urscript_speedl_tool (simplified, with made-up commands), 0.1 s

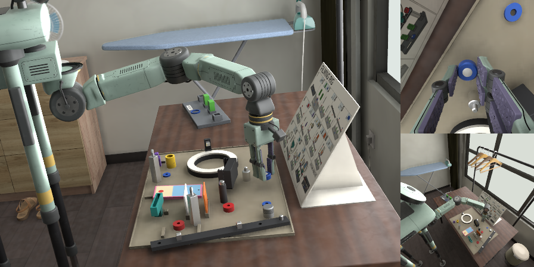R 106 661 1309, 1 100 0, -83 1 -55, 28. Base. Camera 1497, -4 38 93, 99 11 0

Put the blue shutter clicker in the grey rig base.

speedl(in_tool([-0.189, -0.061, -0.108, -0.03, 0.07, -0.06]), a=5)
rq_move(214)
set_base([0.000, 0.000, 0.00])
